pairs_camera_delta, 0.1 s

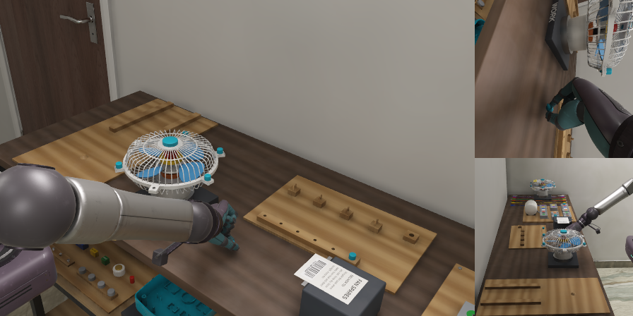R -12 182 1111, 57 57 59, -33 -50 80, 3, tips 15 34 124, 16 59 126, 7 44 67, -9 41 60, -21 40 54. Base. Camera 751, 3 -86 -52

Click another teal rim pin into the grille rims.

position x=-1 y=+6 z=+3 grip=-3 thumb thumb_x=+1 thumb_y=+6 thumb_z=-1 index index_x=+1 index_y=-6 index_z=-1 ring ring_x=+0 ring_y=+0 ring_z=+0 little little_x=+1 little_y=+0 little_z=-1
